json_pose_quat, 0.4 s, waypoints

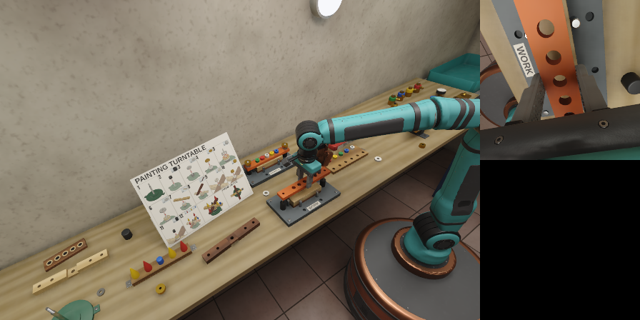R -105 570 109, 0 0 -100, 61 79 0, 38. Base. Camera -840 478 840, 69 34 -64, 36 -93 -11
{"arm": {"position": [-0.105, 0.570, 0.109], "rotation": [0.001, 0.323, 0.946, 0.000], "gripper": 0.038}, "base": [0.000, 0.000, 0.000]}

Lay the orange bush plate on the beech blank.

{"arm": {"position": [-0.105, 0.571, 0.076], "gripper": 0.028}}
